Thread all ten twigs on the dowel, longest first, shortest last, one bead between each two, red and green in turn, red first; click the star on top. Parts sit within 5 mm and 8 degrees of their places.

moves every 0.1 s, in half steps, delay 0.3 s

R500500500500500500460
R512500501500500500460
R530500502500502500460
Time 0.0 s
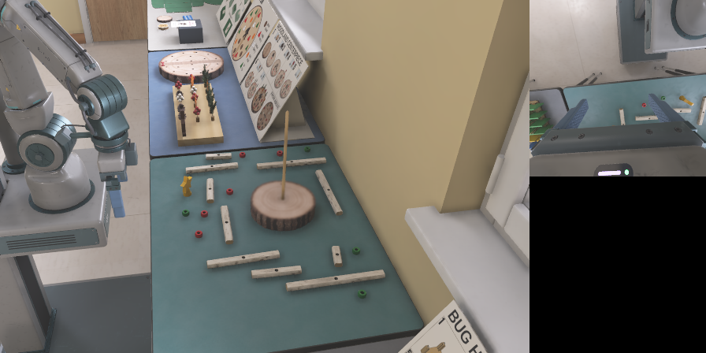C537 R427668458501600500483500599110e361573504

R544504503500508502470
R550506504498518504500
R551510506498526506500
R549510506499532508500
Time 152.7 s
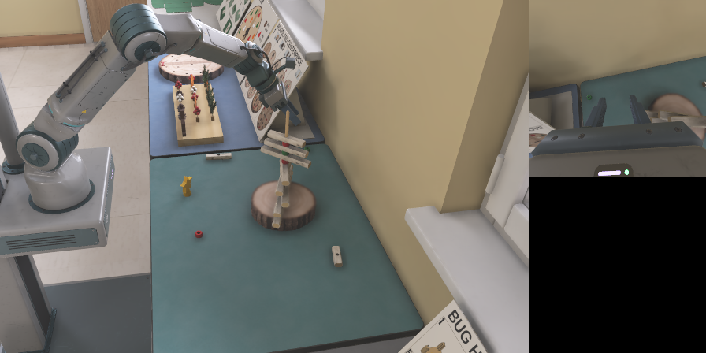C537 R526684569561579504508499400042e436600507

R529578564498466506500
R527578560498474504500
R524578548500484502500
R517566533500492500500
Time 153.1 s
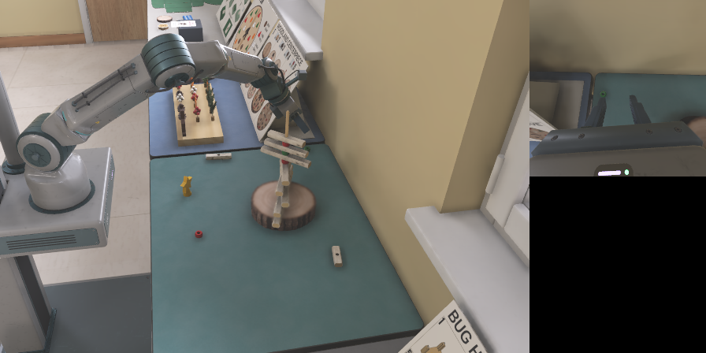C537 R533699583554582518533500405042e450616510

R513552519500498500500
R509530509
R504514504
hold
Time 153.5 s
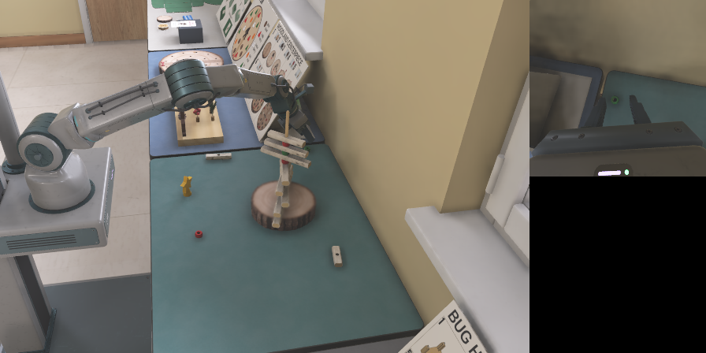C537 R537715594548584525545500411042e458632516

hold
hold
R500500498
hold
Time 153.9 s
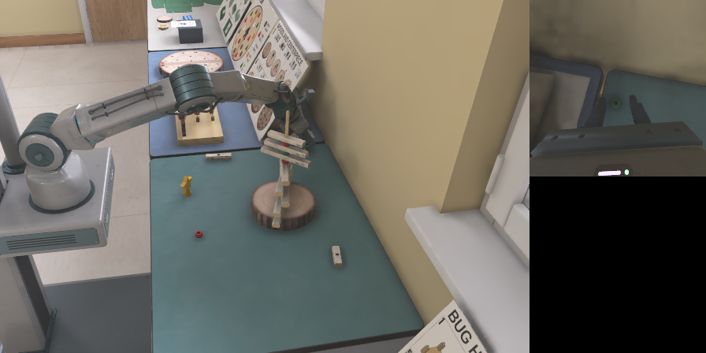C537 R539719595549584525545500411042e459635518

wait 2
R500512504
R503526508
R503534510
R502532506500500500492
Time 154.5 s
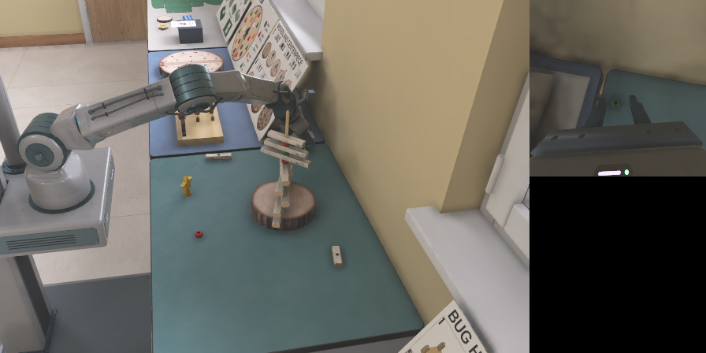C537 R539720595549584525545500411042e459635518

R502524502
hold
R500502502
hold
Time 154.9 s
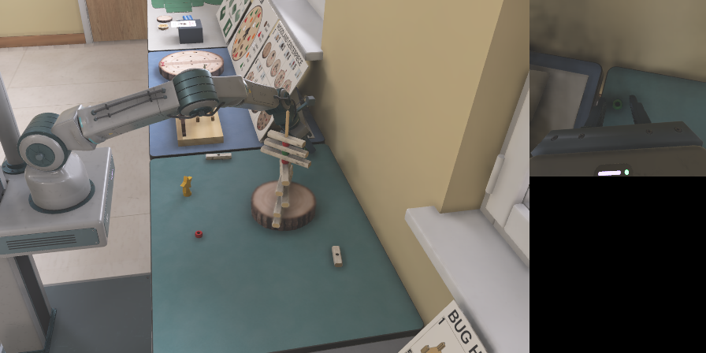C537 R539726597548584524545500411042e460638520

R500500500500500500479
hold
hold
hold
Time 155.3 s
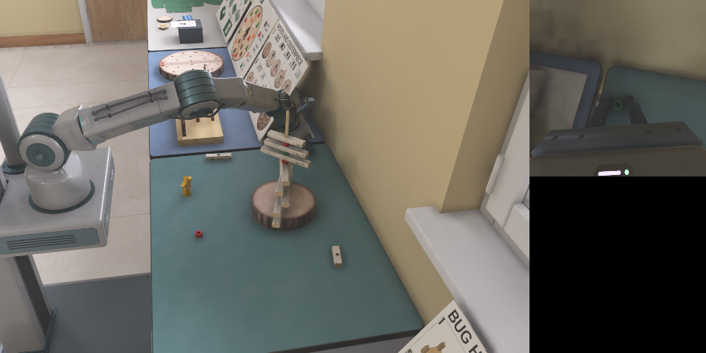C537 R539727597549584525545500411020e460639521

R500500500500500500492
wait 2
R498482496e499494488
R497464488
R494442472
R489430457500504500500
R484420441500514500500
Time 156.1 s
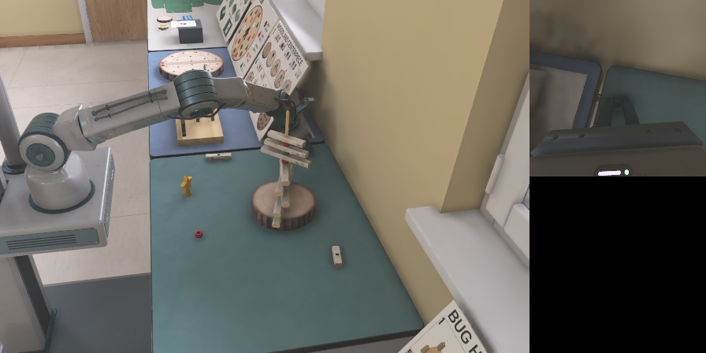C537 R539726597549584524545500411018e460639520

R481420431500526500500
R478422427500534502500
R476422426500536502500e456428473
R476422424500536500500e454432473
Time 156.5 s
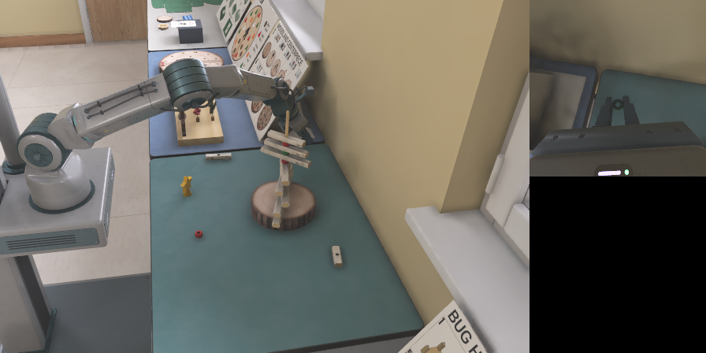C537 R537712588550584523541500409018e456627513

R474424424498538500500
R472424424498538500500
R472422426500538500500
R472422424500538502500
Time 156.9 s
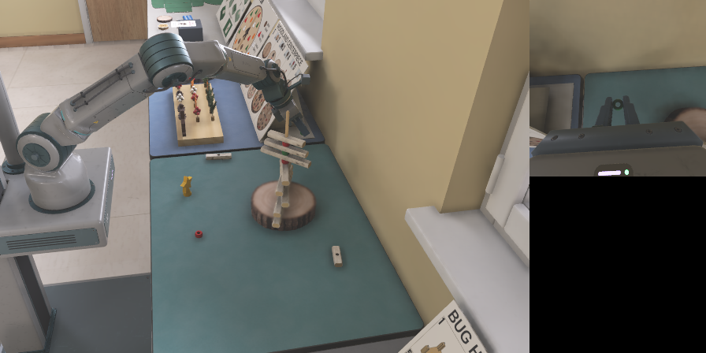C537 R532695573554584510518501402018e446611507

R472422424500538502500
R472422426500536500500
R472422426500536500500e449462488
R474422426500538500500e453468490
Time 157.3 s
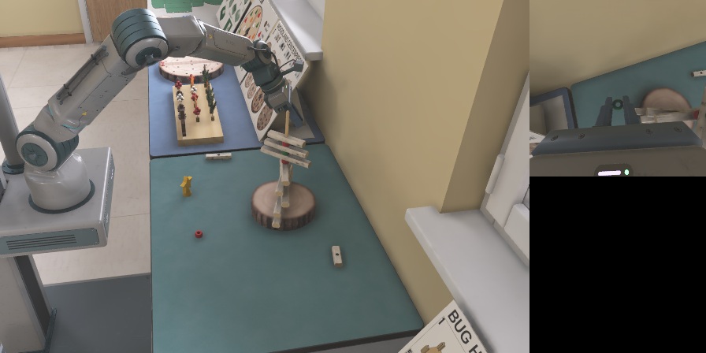C537 R526679557554584495490500400018e434598504

R476422424500538502500
R478422423498532502500
R482426425498524500500
R489440433500514500500
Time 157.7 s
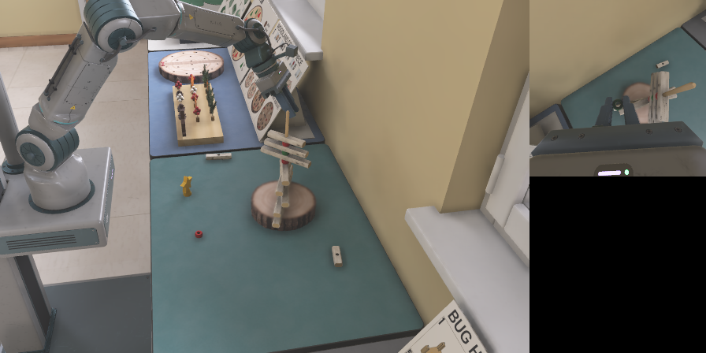C537 R521663541551584481465501406018e423589501

R494456444
R499480460
R502500476
R503508488
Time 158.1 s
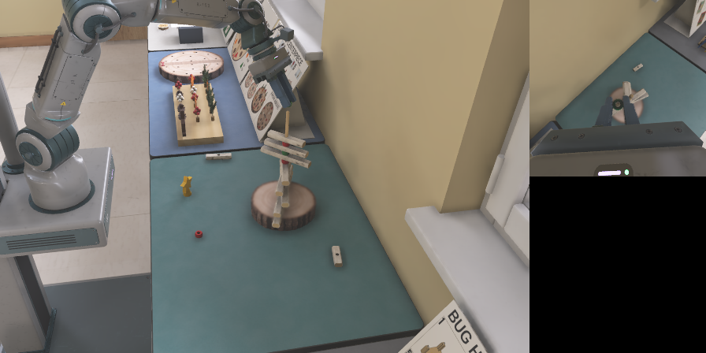C537 R517648526547584472449500414018e414584499

R504508496
hold
R500502500
hold
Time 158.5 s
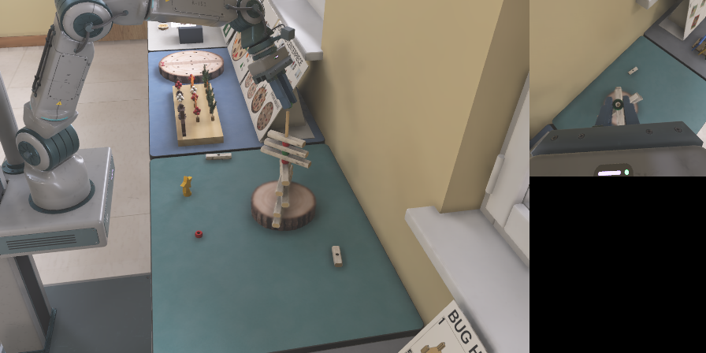C537 R517646520547584472448500414018e411583498

hold
hold
R498506502
R496512502
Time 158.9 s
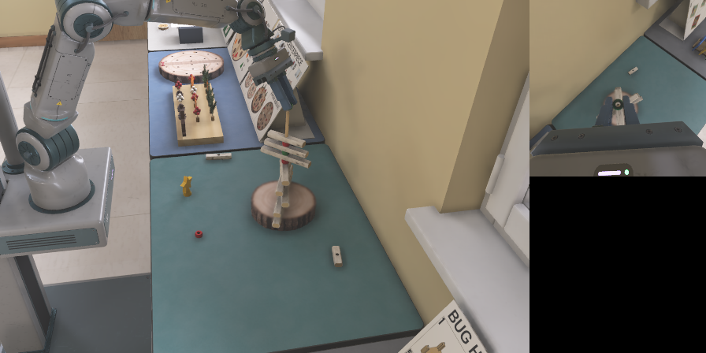C537 R517646520547584472448500414018e412583498

R496518500
R498522500
R500536500
R500552500
R500562500
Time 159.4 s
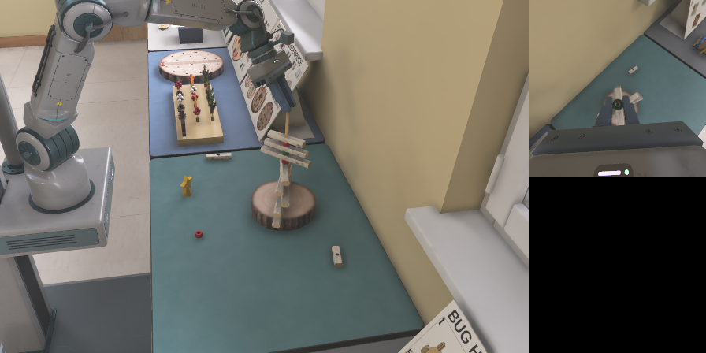C537 R517649520547584472448500414018e411583498

R500564500e521512492
R500548500e517510493
R500528500500500500514e510506495
hold
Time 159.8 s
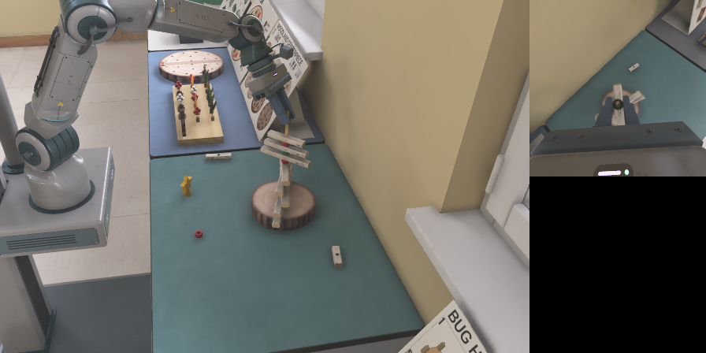C537 R517658520547584472448500414018e414585498

hold
R498500500
hold
R500500500
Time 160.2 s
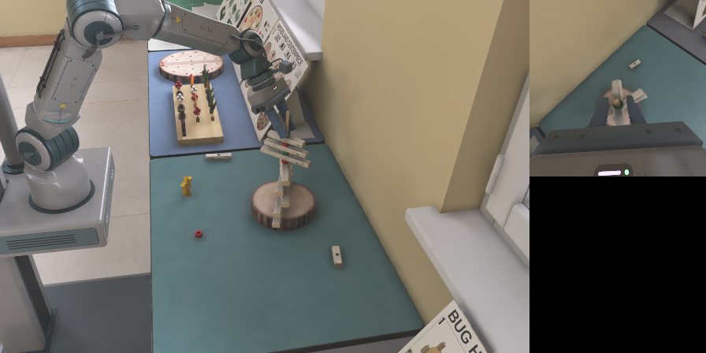C537 R517666520547584472448500414032e417586497

hold
hold
R485496509500500500510
R469492520
R449498538500496498500
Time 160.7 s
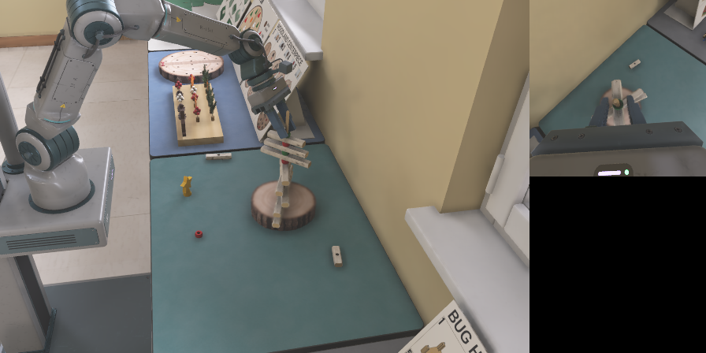C537 R517666520547584472448500414032e417586497

R438512551498490498500
R432528561498484496500
R433542567498478494500
R437552569498476494500
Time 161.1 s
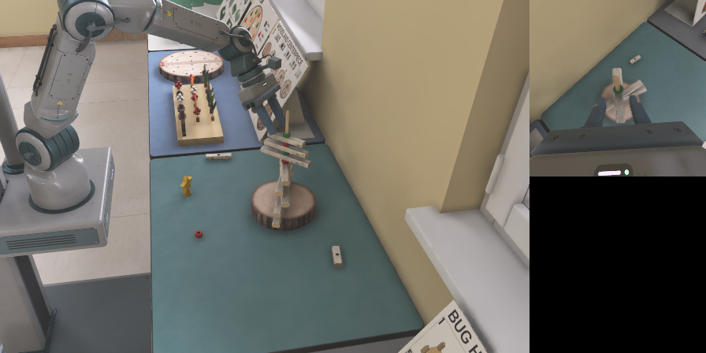C537 R509665525548583473450500413042e412583499

R443558571498476494500
R447562570498476494500
R449564570498476494500e523510518
R451564572499476492500
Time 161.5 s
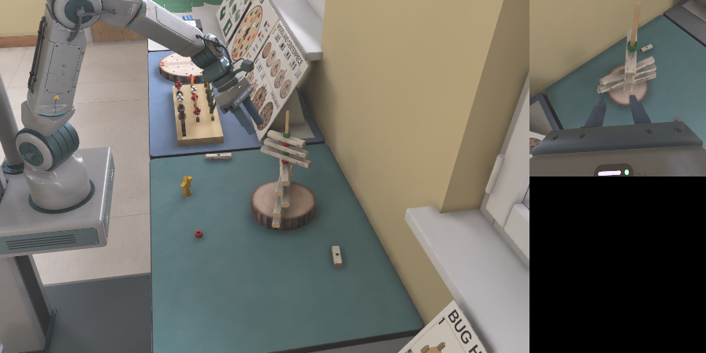C537 R495674539555581479464500407042e405580505

R453566572499476492500
R453568574499476492500
R455568572500476494500
R455568572500476494500
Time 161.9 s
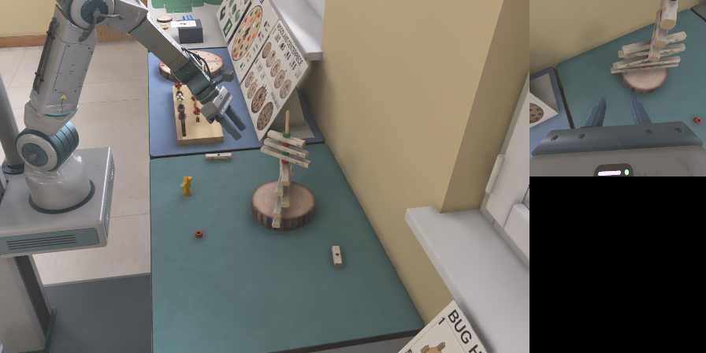C537 R485688554562577488481500402042e409581510

R453568572501476492500
R455568570501478492500e572558545
R461566563502480494500
R473560546502486496500
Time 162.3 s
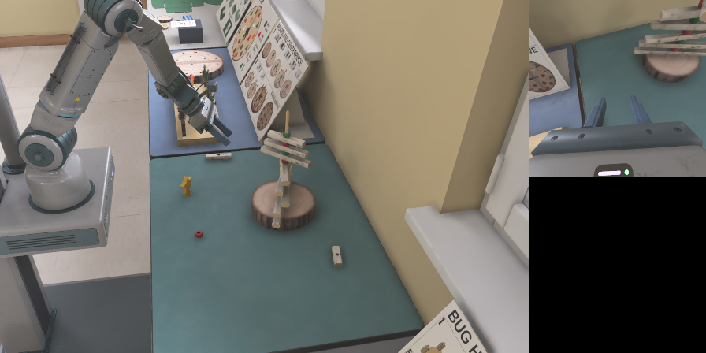C537 R475702569567574498498500400042e421588517

R484550529500492498500
R493532515
R498516506
hold
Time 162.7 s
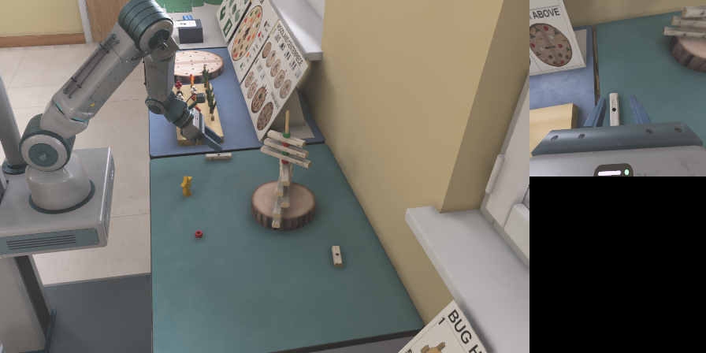C537 R468716581570571507510500401042e434600527

hold
hold
hold
hold
R502512502
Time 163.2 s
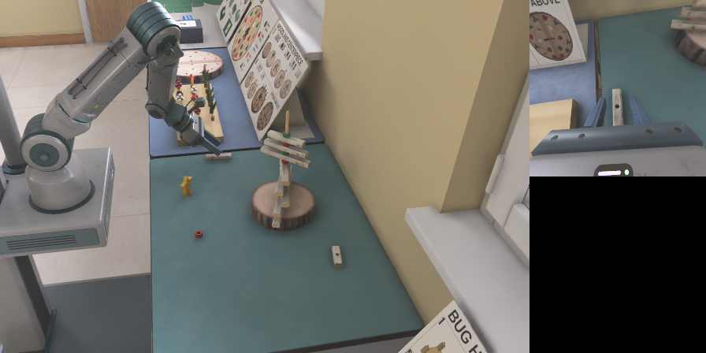C537 R467719582570571507511500401042e438604530

R502524504502502500500
R504532504
R502532502500502500493
R500522502
R500512500
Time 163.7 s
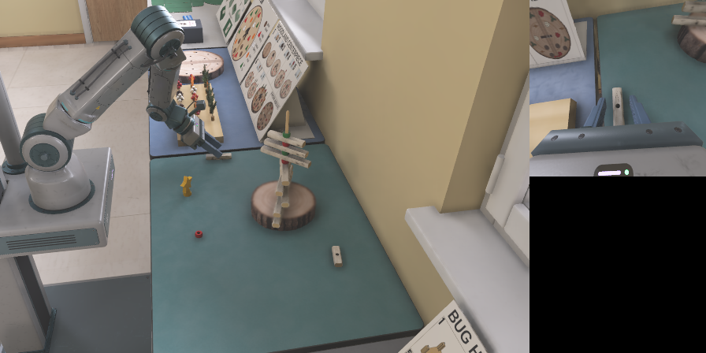C537 R468722583570571507510500400042e439606531

hold
hold
R500500500500500500477
hold
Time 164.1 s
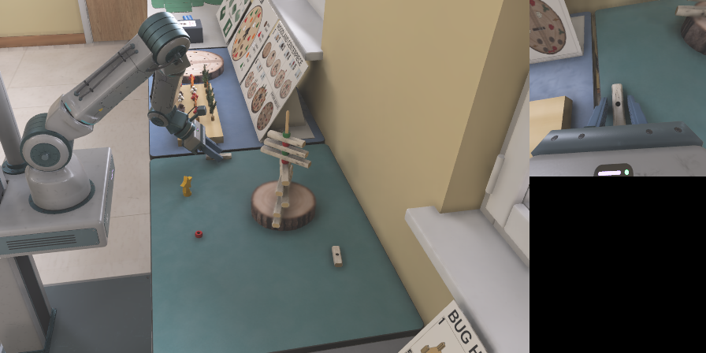C537 R468727583570571507509500400035e442611533

hold
hold
R500500500500500500493
R500500500500500500504
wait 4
R502482496
R507464489
R518444475500504500500e469450462
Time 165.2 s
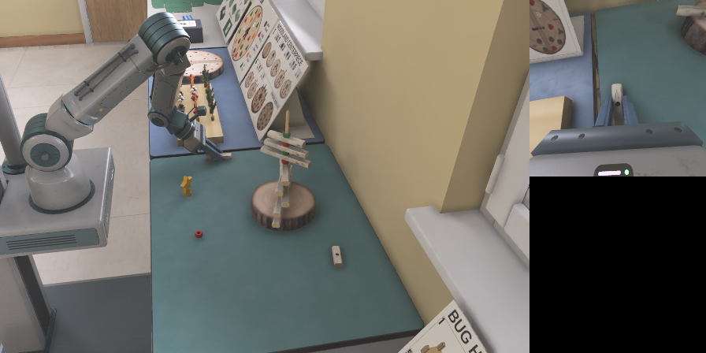C537 R468727583570571507509500400018e443611533

R529432462500508500500e458442451
R540424449500514500500e446436446
R546424442500518500500e438438451
R550422442498520500500e437444457
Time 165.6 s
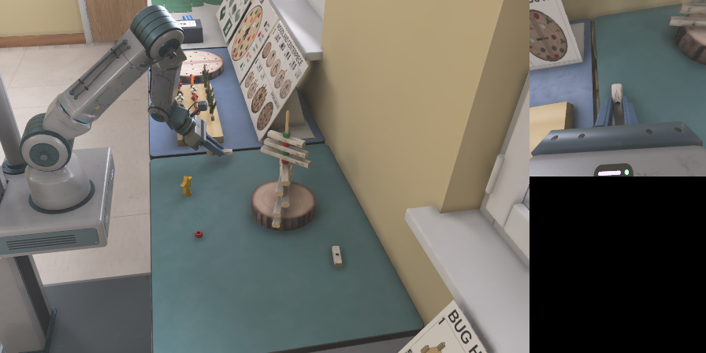C537 R470720580570571506508500400018e439605529

R550422442498520500500
R552422442500520498500
R552420444500520498500
R550420446500520500500
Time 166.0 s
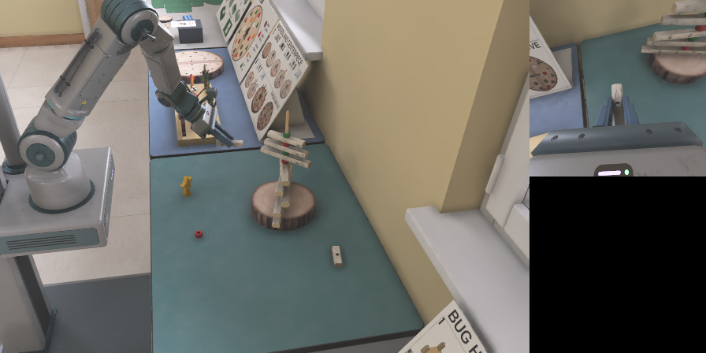C537 R479704569570571498497500400018e426592518

R548420448500520500500
R548418448498520500500
R548416448498520500500
R548416448500520500500e475488482
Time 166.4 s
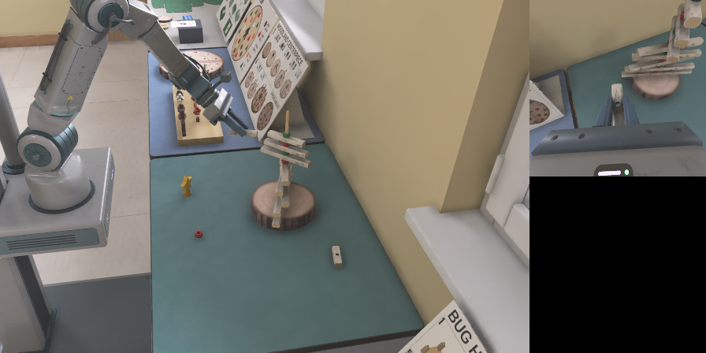C537 R490687558570571488482500402018e413583513

R546418446500518500500e483492481
R544420443500520500500
R542420441500520498500
R541424435500520498500
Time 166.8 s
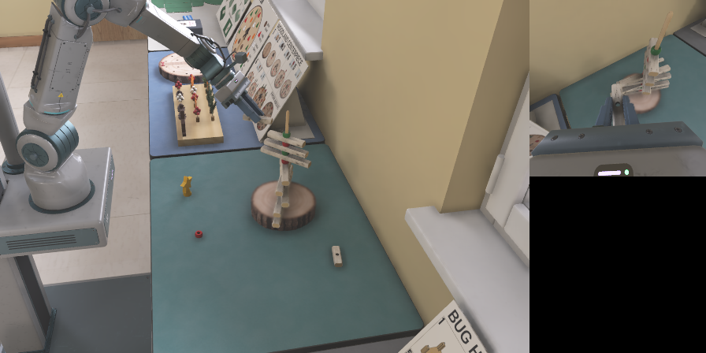C537 R500669547567571478468500405018e406580510

R541430431500518500500
R537444433500514500500
R529462438498510500500
R522486452498506500500
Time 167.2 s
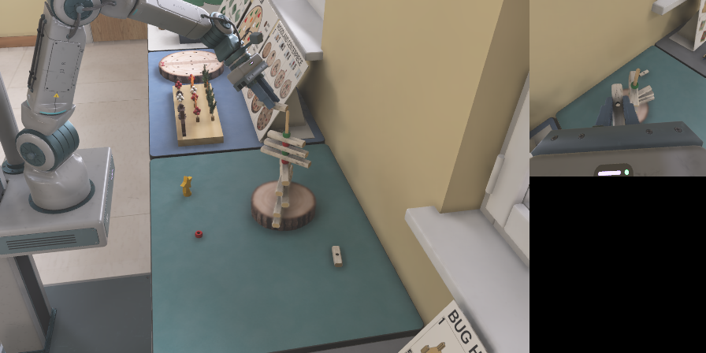C537 R509653534563571469455500410018e403579507

R516504469
R509512485
R502510496
hold
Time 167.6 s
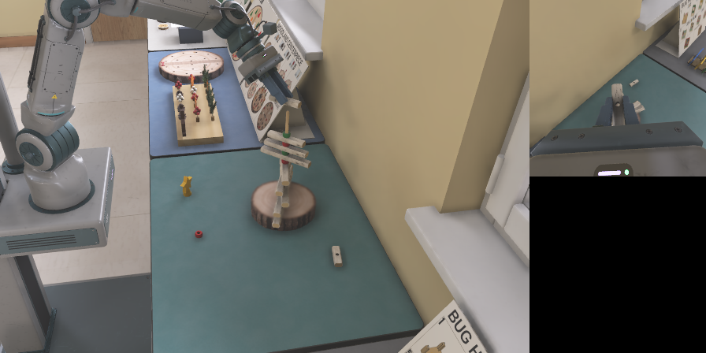C537 R516644522560571464449500414018e404579505

hold
hold
hold
hold
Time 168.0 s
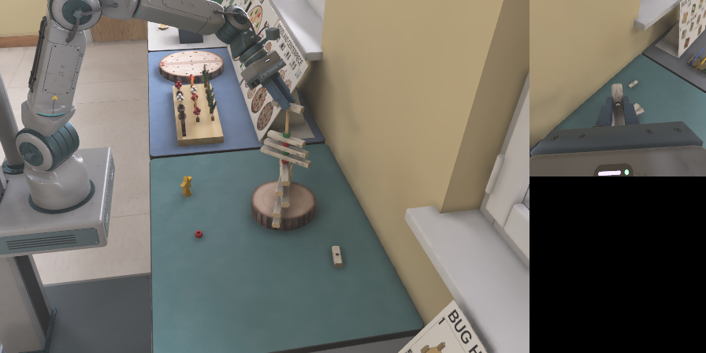C537 R517646520560571463448500414018e405580504

R502506500
R502512500
R500516500
R500518500
R500530500
R500544500
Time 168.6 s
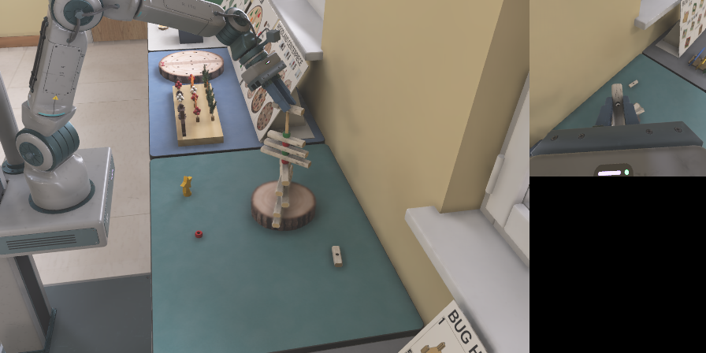C537 R517648520560571463448500414018e406580504

R500552500e519510493
R500550500e521510492
R500538500e516508495
R500524500500500500514
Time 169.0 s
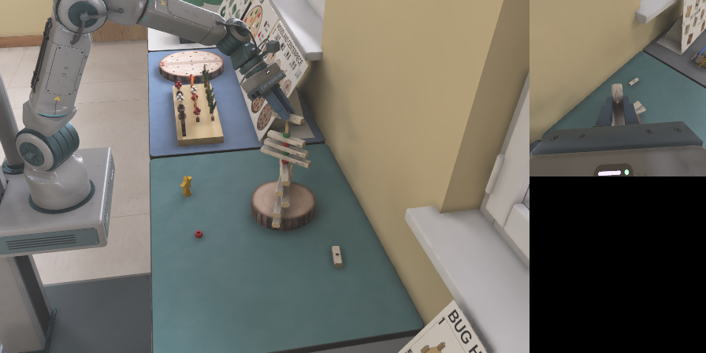C537 R517655520560571463448500414018e408581504

hold
R500502500
hold
hold
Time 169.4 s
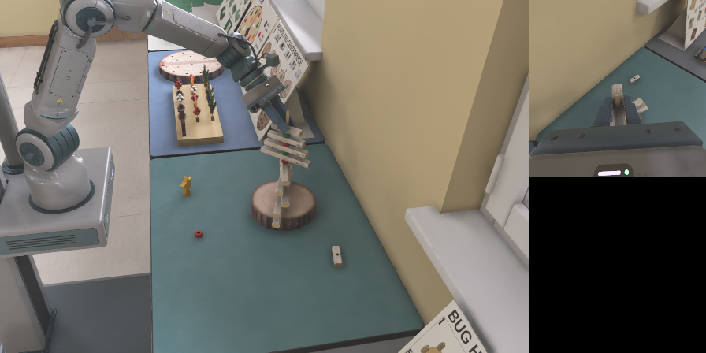C537 R517662520560571463448500414032e412583503

hold
R486494507500500500510
R471490516500502500500
R448492528500510498500
R434506533500518500500
R424526528500526500500
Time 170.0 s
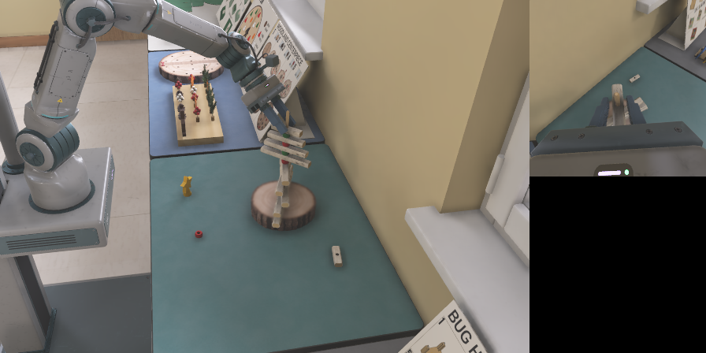C537 R516662520560571463448500414036e411582503

R419546514500530498500
R421560494500530498500
R424568478498530500500
R431572463498532500500
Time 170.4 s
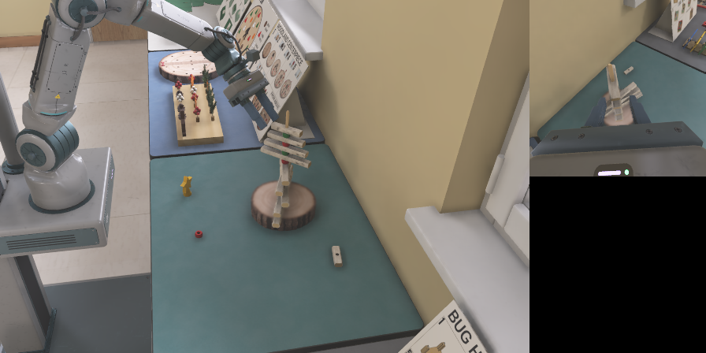C537 R503663526556570456439500421042e406580508

R436572453500532500500
R442572444502532500500e533514489
R445572440502532502500e537518487
R447572438502532502500e539520487
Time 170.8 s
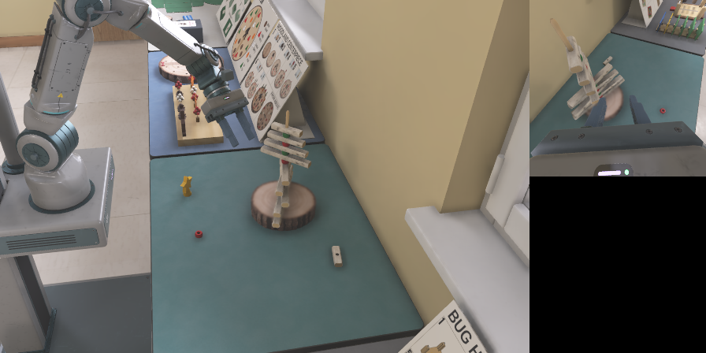C537 R487677522546569444423500437042e408581511

R447570438502532502500e537522487
R449572438502532502500
R451574440502530502500
R454574447500524500500
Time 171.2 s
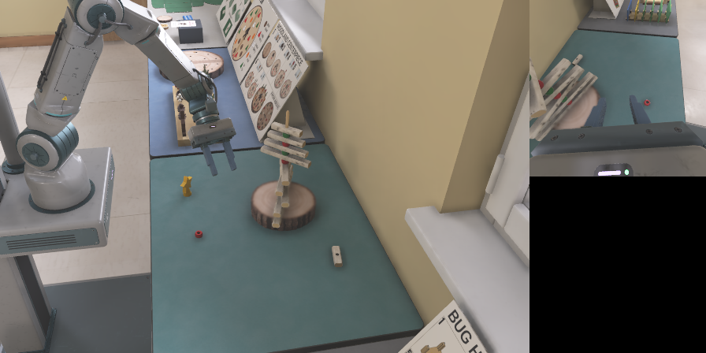C537 R475692510531570436410500457042e415584509

R460572455500514500500
R471564466500506500500
R482550477
R493530490
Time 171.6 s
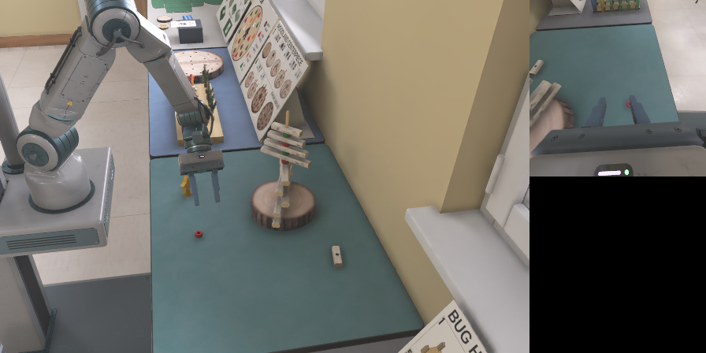C537 R465708497517571431403500477042e424590505

R500514496
R500504500
hold
hold
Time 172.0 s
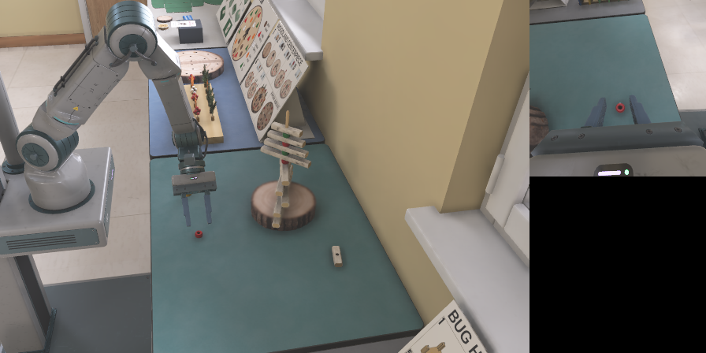C537 R461719492515570431402500479042e432596504

R500500500
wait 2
R498512498
R498524498
R498534498e529528492
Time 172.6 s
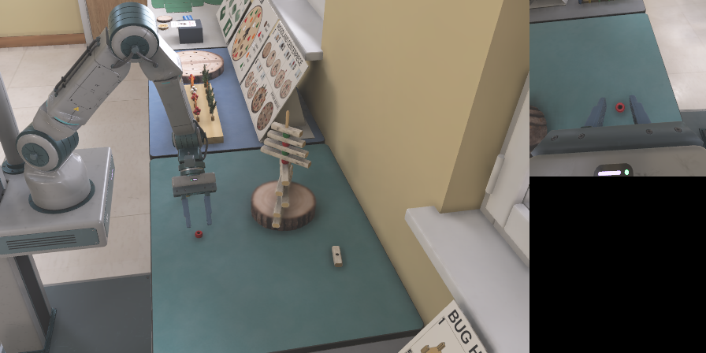C537 R460719492515570431402500479042e432596504

R498532498500500500492
R498522498
R500510500
R500504498
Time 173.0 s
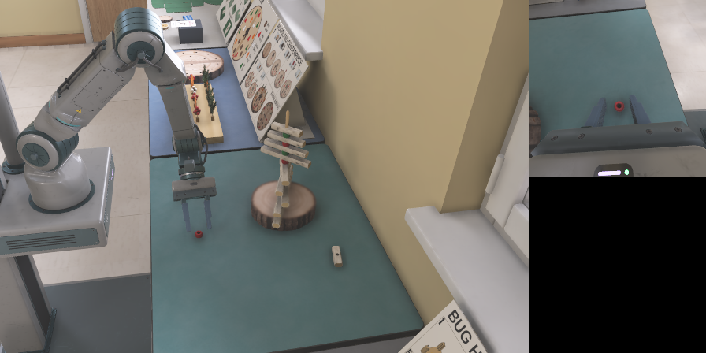C537 R460723492515570431402500479042e436600504

hold
R500500500
R500500500500500500479
hold
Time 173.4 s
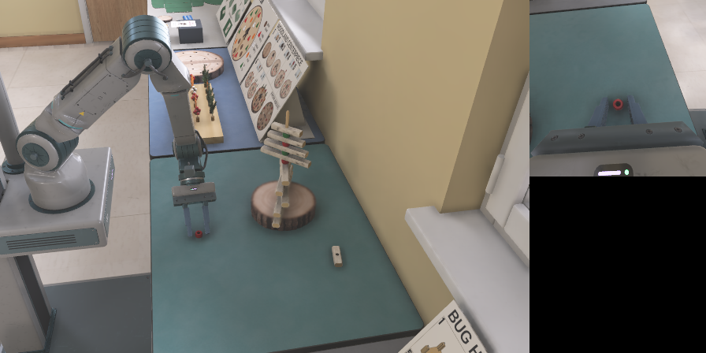C537 R460727491515570431402500479034e439603503

R500500500
hold
R500500500500500500492
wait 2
R502482502
R508462503
R521440510500496500500
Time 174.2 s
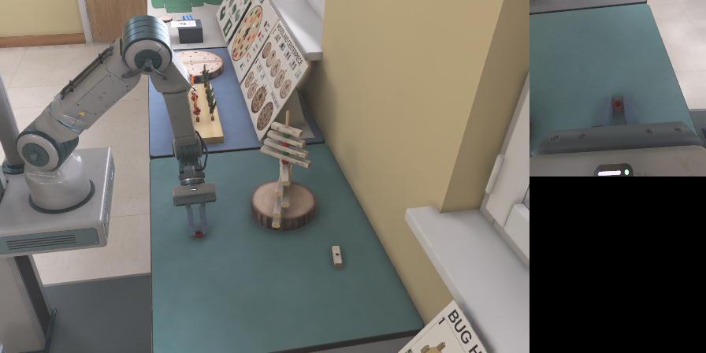C537 R460727491515570431402500479018e439603503

R534426520500490500500
R544414525500482500500
R552412528500476500500
R558412530500472500500
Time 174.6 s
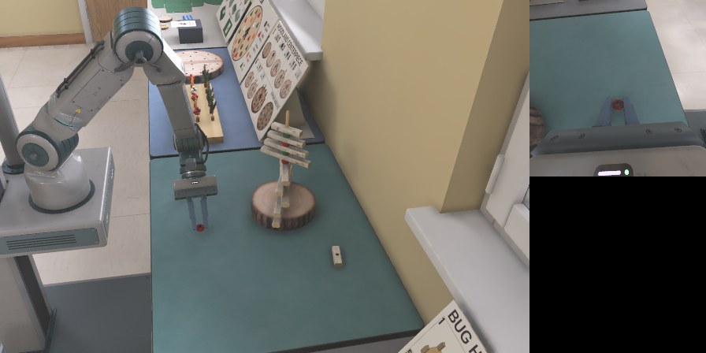C537 R462720492516571431402500478018e433597504

R559412532500470500500e436462501
R558410530500470500500
R558412530500470500500
R558412530498470500500
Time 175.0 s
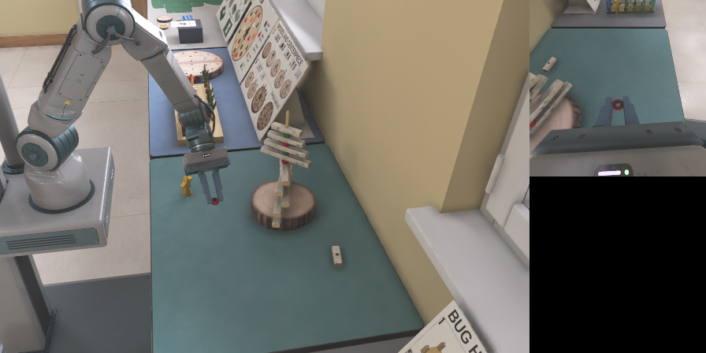C537 R473701498527571435407500463018e419587506

R558412530498470500500
R558412530500470500500
R558412530500470500500
R560412530500470500500
